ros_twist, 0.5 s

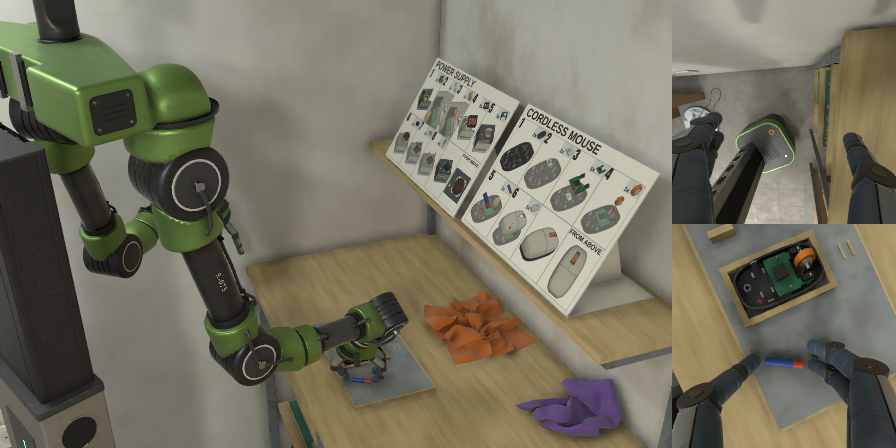R 514 -166 883, 28 19 -94, 71 -70 7, 50, tips 0 -34 146, 12 33 147, -12 33 147. L 507 400 993, -9 6 -99, 83 -55 -10, 126, tips 0 75 145, 12 -74 147, -12 -74 147. Camera -437 -1147 1972, 60 66 -46, 73 -68 -3

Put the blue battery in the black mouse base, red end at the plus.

right_twist: {linear: {x: 0.000, y: 0.000, z: 0.000}, angular: {x: 0.00, y: 0.00, z: 0.00}}
right_gripper: {position: 0.038}
right_thumb: {thumb_x: 0.000, thumb_y: 0.012, thumb_z: 0.000}
right_index: {index_x: 0.000, index_y: -0.011, index_z: 0.000}
right_middle: {middle_x: 0.000, middle_y: -0.009, middle_z: 0.000}
left_twist: {linear: {x: 0.000, y: 0.000, z: 0.000}, angular: {x: 0.00, y: 0.00, z: 0.00}}
left_gripper: {position: 0.126}
left_thumb: {thumb_x: 0.000, thumb_y: 0.000, thumb_z: 0.000}
left_index: {index_x: 0.000, index_y: 0.000, index_z: 0.000}
left_middle: {middle_x: 0.000, middle_y: 0.000, middle_z: 0.000}
